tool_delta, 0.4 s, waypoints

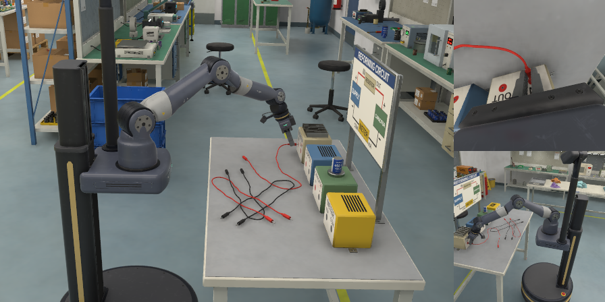R 307 799 2155, 39 92 1, -1 0 100, 10. Base. Camera 853, 1 37 93, 100 -3 0

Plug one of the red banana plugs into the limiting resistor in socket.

R495500502500499500490 B500500500
